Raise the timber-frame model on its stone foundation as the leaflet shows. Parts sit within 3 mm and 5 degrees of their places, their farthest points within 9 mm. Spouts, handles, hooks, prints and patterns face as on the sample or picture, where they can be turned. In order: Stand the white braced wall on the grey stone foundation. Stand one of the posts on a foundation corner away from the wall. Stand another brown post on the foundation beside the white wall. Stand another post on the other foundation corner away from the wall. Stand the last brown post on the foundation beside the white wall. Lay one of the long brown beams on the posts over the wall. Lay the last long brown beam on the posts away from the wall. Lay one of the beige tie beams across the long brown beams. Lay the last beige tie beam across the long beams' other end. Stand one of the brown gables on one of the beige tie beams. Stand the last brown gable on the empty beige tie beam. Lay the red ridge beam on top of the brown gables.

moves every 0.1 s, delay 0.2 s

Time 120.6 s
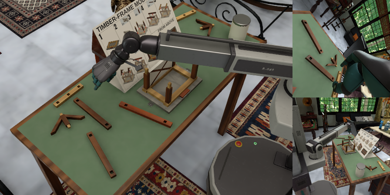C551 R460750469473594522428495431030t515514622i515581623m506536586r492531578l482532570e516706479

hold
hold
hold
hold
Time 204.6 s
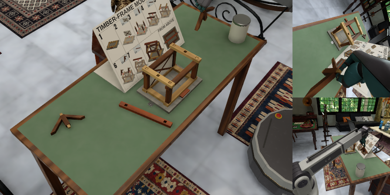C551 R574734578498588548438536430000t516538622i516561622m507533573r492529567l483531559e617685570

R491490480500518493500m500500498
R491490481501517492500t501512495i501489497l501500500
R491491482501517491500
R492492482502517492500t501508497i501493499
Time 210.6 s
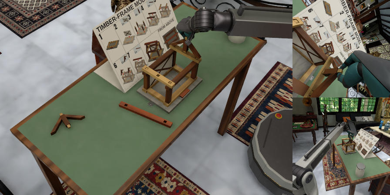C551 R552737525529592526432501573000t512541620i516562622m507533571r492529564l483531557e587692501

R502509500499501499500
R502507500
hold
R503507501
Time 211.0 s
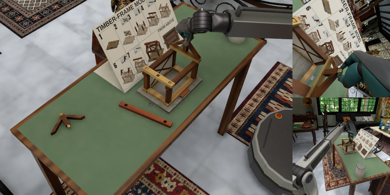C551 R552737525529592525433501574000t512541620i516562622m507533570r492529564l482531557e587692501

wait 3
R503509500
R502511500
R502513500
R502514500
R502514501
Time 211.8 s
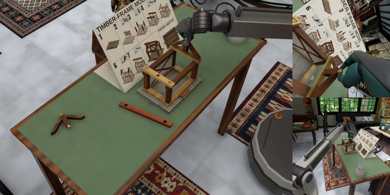C551 R552737525529592526433500574000t512541620i516562622m507533570r492529564l482531557e587693501

hold
R502510501
R502507501
R502505501
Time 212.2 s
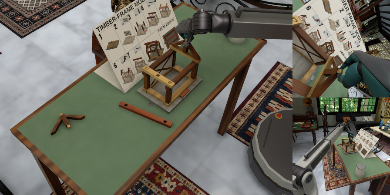C551 R552738525529592526433500574000t512540620i516561622m507532570r492529564l482531557e587693501

R503504501
hold
hold
hold
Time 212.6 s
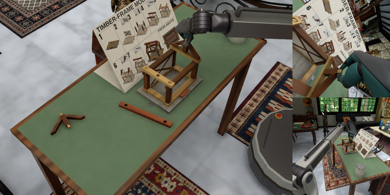C551 R552737525529592525433501574000t513540620i516561622m507532570r492529564l482531557e587693501

hold
hold
hold
R502505500
hold
hold
R503505500
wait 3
R502503500t502509497i502490498r500500499
R502501501t499500500i500499500r500500499l499500500
R502500501t500499500i500501500r499500500l499500500
R502498501r499500500l501500500
R502495501t501500499i500501500r500500501l501500500
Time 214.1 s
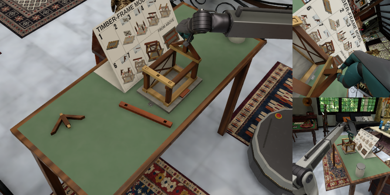C551 R552737524530592525433501574000t512539621i516562622m507532570r492529564l482531557e587692501

R502491501t501499500i500501500r501500500
R502488501499499500500t500495500i499504500m500500501r500500501l501500501
R502487501499497499500t501488501i499509501m500502505r500500505l500500506
R502490502498495498500t501485501i499512500m500502507r499501509l500500509
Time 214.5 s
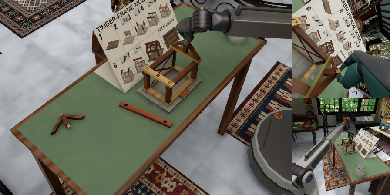C551 R552735524530592525433502574000t513538620i516564622m507532570r492529565l482531557e587689502

R502495502497492498500t502485501i500512500m499502512l501500508
R502501503496490498500t501487501i500510500r500502506l500501506
R503505502496488497500i500505500m499502505r500501503l500502504
R503506502496489497500m500501503r500501503l500502504
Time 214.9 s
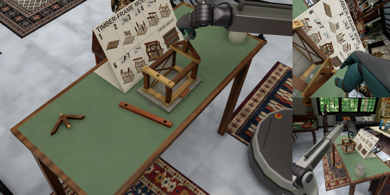C551 R552731525530592524427506568018t514522622i515576623m507534580r491530573l482531565e589686504

R502506502497491498500m500501503r500501503
R502504502498494499500
R502503501499496500500m500501502
R502501501499498500500l500500501
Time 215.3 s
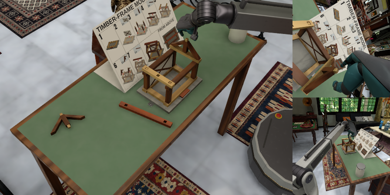C551 R553734525530592524418512555027t515515622i515580623m506536585r492531578l482533569e591687508

hold
Rm500500501
hold
hold
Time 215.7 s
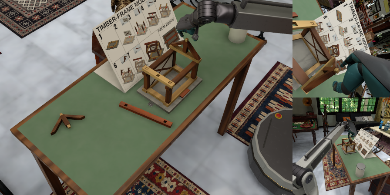C551 R553734525530592524417513554028t515515622i515580623m506536587r492532578l482532570e592687508

B501501500
B503505500
B507511500
B511517500
B515523500
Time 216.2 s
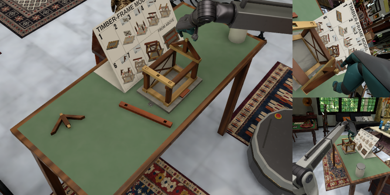C551 R551734524530592524417513554028t515515622i515580623m506536587r492532578l482532570e589687507

B519528500
B523534500
B527540500
B529544500
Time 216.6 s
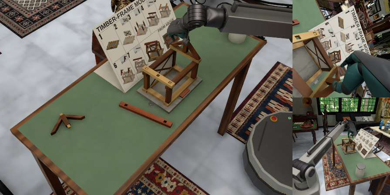C551 R539734517530592524417513554028t515515622i515580623m506536587r492532578l482532570e578687500

B532548499
B535552499
B538556500
B538558500
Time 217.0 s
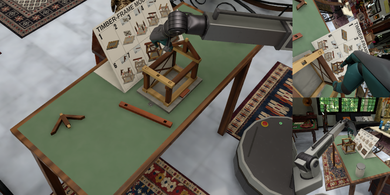C551 R519734505530592524417513554028t515515622i515580623m506536587r492532578l482532570e557687488

B539560500
B542562499
B543562499
B543562499
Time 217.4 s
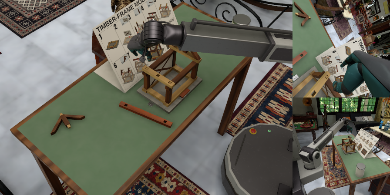C551 R494734490530592524417513554028t515515622i515580623m506536587r492532578l482532570e528689474

B542563499
B540563500
B542560498
B542557498
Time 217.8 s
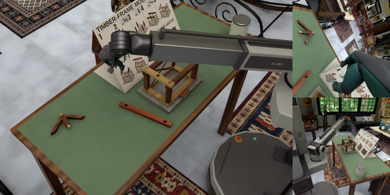C551 R470732474529593524417512554028t515515622i515580623m506536587r492532578l482532570e501689452

B540555499
B535552500
B530548501
B526543501
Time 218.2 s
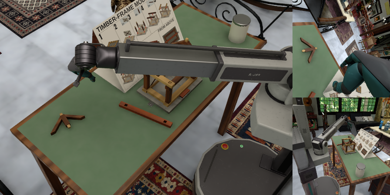C551 R442734461530592524417513554028t515515622i515580623m506536587r492532578l482532570e472691438

B524538501
B521534500
B518528500
B514522500
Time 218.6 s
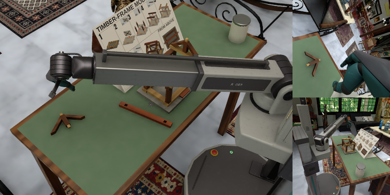C551 R424734450530592524417513554028t515515622i515580623m506536587r492532578l482532570e456691428

B511516500
B507510500
hold
hold
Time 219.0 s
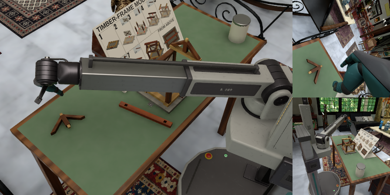C551 R418734446530592524417513554028t515515622i515580623m506536587r492532578l482532570e449691423

hold
R495508496500497499500
R493513493500493497500
R495515496498489497500
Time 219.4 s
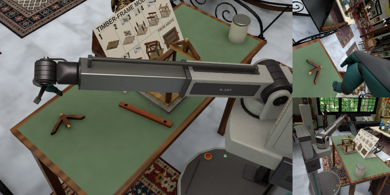C551 R418734446530592524416513553028t515515622i515580623m506536587r492532578l482532570e448692423

R499514500497486497500
R501515502496484498500
R500517502495483498500
R500519502495482499500
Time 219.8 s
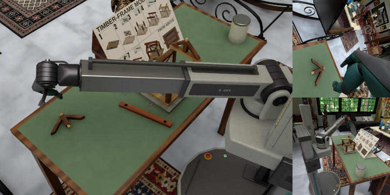C551 R418740445528592527407518533028t515515622i515580623m506536587r492532578l482532570e450695426

R501519502495481500500
R502520502496481500500
R501521503496482501500
R501523503496482502500
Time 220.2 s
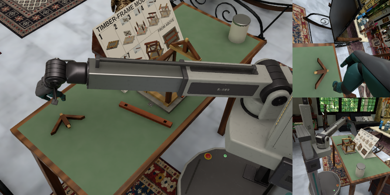C551 R418748446521594528402520506028t515515622i515580623m506536587r492532578l482532570e455701433

R502524502496482502500
R502525502497482503500
R502527503497482504500
R502528503498482505500
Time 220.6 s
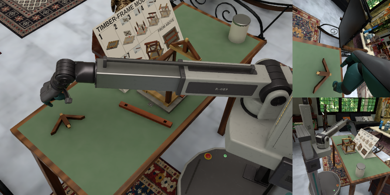C551 R419757448510596528403516479028t515515622i515580623m506536587r492532578l482532570e460709441

R503531503498482506500
R503533503498483507500
R503534503499484507500
R502532504500486507500
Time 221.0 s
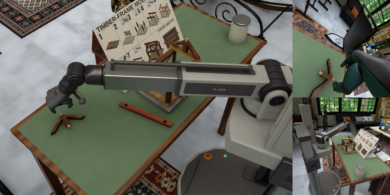C551 R420768449496596527410508458028t515515622i515580623m506536587r492532578l482532570e467720448

R502529503500489506500
R501521501500493504500
R500513501500496502500
R499507500
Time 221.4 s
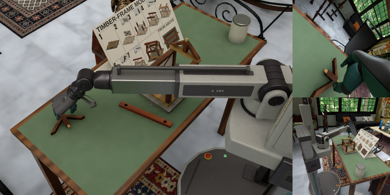C551 R421778450484595525417501444028t515515622i515580623m506536587r492532578l482532570e471731453

hold
hold
hold
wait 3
R497503499
